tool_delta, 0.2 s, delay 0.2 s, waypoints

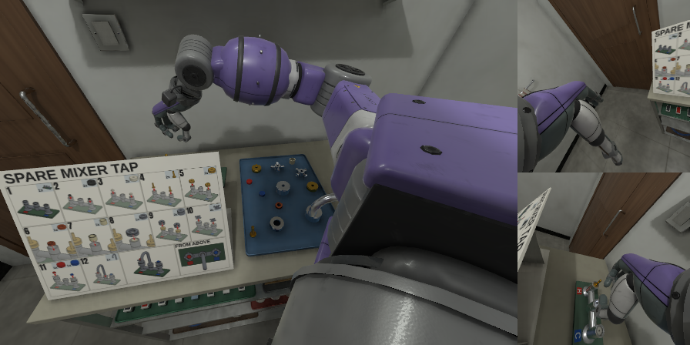R -227 256 415, -5 100 5, -91 -6 42, 9, tips 17 30 106, 18 64 108, 7 44 74, -10 40 66. L -424 166 -171, 0 100 0, 86 0 -51, 96, tips 15 12 123, 21 -106 124, 4 -106 125, -13 -107 122. Base. Head -59 43. Camera 485, 0 68 74, 100 0 0

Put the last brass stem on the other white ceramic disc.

R511454472501502481499t500500500m500500500r500500500 L500500500500500500500 B500500500 E500500
